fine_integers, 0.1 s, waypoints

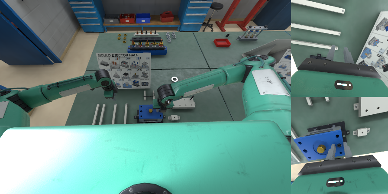R 350 -106 150, -1 -1 -100, -1 -100 1, 27. L 466 214 137, 0 0 -100, 100 -1 0, 30. Base. Head -2 61. Camera 121 -1 749, 48 -1 -88, -3 -100 0
34961,-10579,15023,31322,-177,-78,2737,46626,21366,13717,22336,22059,22,2961,0,0,0,-280,10638

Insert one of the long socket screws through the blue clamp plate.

35035,-10548,15026,31322,-174,-84,3420,46618,21292,13698,22370,22029,51,2961,-1,-3,-1,-276,10638
